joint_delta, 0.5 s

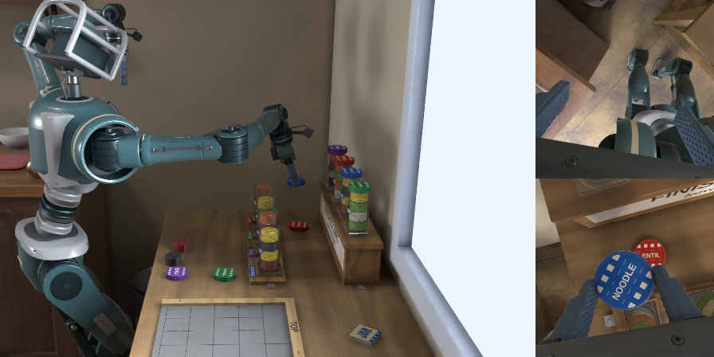R joints 93 32 -88 72 -106 87 -111, 622 -230 152, 27 -14 -95, -49 -87 -1, 59. L joints 13 135 32 114 -28 103 -139, 241 258 414, 0 0 -100, 0 -100 0, 110. Torso joints 398. Base. Camera -446 -1796 761, 50 81 -31, 85 -52 2

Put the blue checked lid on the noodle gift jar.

R538715519747510552534490
